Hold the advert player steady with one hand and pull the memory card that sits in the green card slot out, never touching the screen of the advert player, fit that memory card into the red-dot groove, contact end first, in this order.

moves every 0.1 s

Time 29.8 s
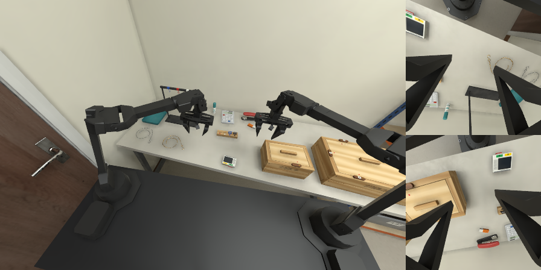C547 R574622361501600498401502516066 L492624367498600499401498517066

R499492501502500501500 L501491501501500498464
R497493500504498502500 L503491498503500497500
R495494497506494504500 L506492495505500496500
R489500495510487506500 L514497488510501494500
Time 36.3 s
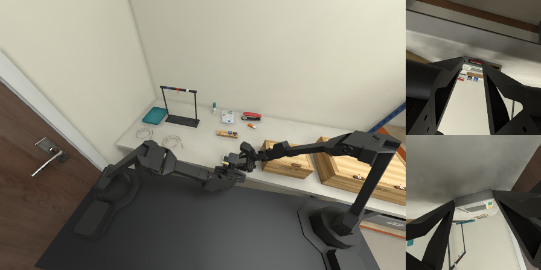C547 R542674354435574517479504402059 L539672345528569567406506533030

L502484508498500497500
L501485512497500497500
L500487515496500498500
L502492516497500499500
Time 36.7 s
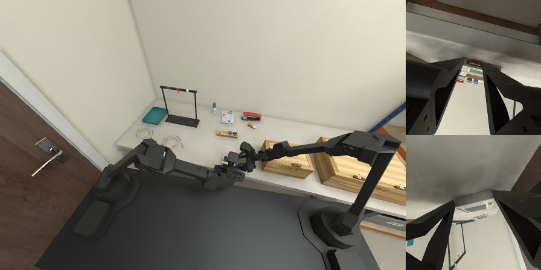C547 R542674354435574517479504402059 L538673346528571565406506534030

L504496515498500499500
L505495511
hold
L506493503500500498500
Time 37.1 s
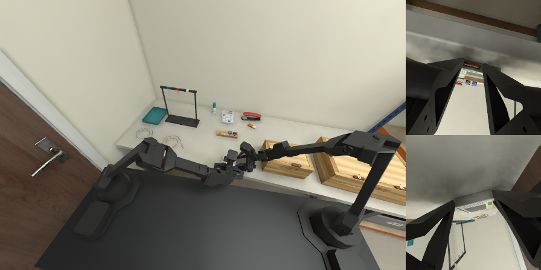C547 R542674354435574517479504402059 L538675349527572564406506534030

L506491503500500498500
hold
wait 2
R497496501501499501500 L506491501500500498480
R498497501 L507491499
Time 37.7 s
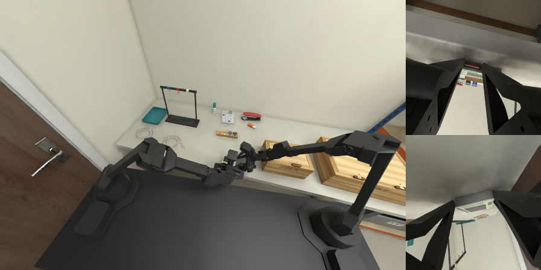C547 R542674354434573517479504402060 L538675348528572563406506534023

R499499500501499500500
R500501499500499499500 L506491498
R503502501500500499500 L507491489500502498500
R505503504500501499500 L507490479500504498500
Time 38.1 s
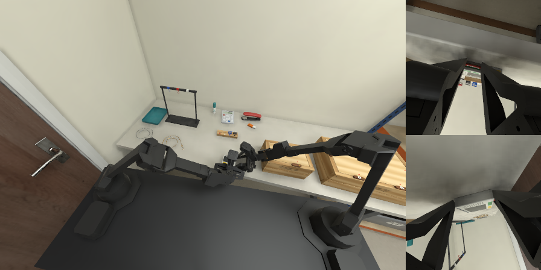C547 R542674354434574517479504402059 L538675348527573563406506533023

R508502506500502499500 L507488470499505497500
R509502509 L507487461498506497500
R510502510501503499500 L507486457498507497500
R511502512 L507485456
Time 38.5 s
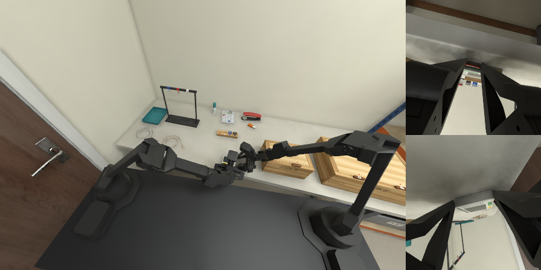C547 R542675353434574516480504402059 L538675347527572563406506534023

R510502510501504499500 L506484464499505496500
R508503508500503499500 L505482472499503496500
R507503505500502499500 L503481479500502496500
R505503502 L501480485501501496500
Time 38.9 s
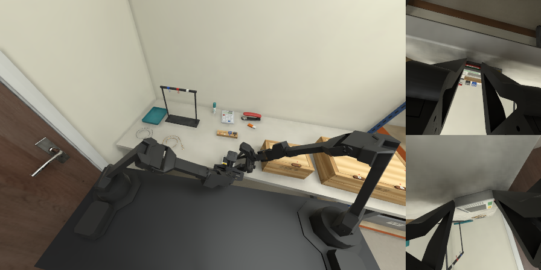C547 R541674352434573516481504402059 L537675346527572563406506533023

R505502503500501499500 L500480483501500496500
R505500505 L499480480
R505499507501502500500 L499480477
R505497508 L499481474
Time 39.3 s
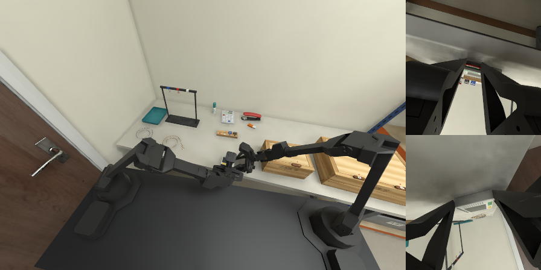C547 R540674352433573515481503402059 L536675346527571564406508532023

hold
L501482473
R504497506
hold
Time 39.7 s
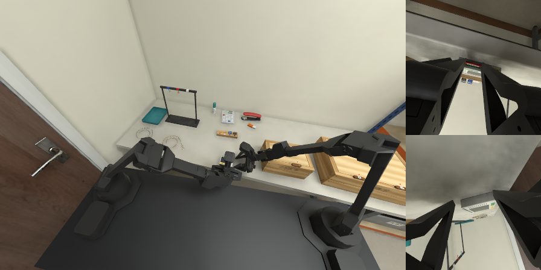C547 R542674353434573517480504402050 L534674346525571566405507529024

hold
R501492505501500501518 L506487490499502498500
R502489507502500502500 L505490506500499498500
R503490511501500502500 L506491513499499499500
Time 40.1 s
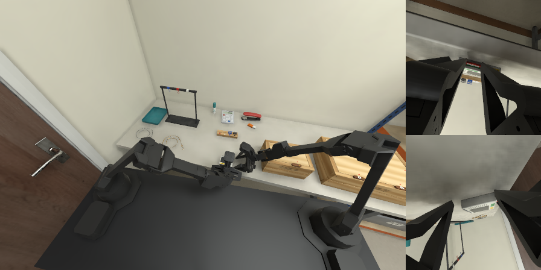C547 R542675353434574516481504402066 L534675347525572565405506529023

R504491515501500502500 L510491517499498499500
R504492516 L512492519499498499500
R503493516502499502500 L514492518499498499500
R501494513 L512492513
